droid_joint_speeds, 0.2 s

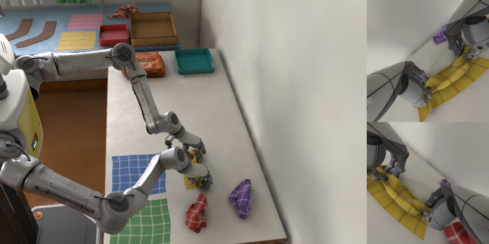R joints 62 37 -77 88 35 -61 73, 748 -96 12, -1 0 -100, 100 8 -1, 2, tips 19 50 126, 23 65 132, 6 72 132, -11 77 131. L joints 86 34 -114 87 42 -41 99, 746 53 13, 0 0 -100, -99 14 0, 2, tips 20 -53 125, 23 -66 132, 6 -75 132, -11 -79 131. Torso joints 682. Base. Camera 537 -1078 1288, 11 73 -68, 99 -13 2

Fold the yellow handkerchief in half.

[0.00, 0.01, 0.00, 0.01, 0.00, 0.00, 0.00, 1.00, -0.004, -0.059, 0.035, 0.003, 0.016, 0.012, 0.000, -0.009, 0.001, 0.000, -0.033, 0.000, 0.00, 0.00, 0.00, 0.01, 0.00, 0.00, 0.00, 1.00, -0.008, 0.059, 0.043, 0.003, -0.020, 0.011, 0.000, 0.001, 0.005, 0.000, 0.030, 0.000, 0.000, 0.000, 0.000, 0.00]
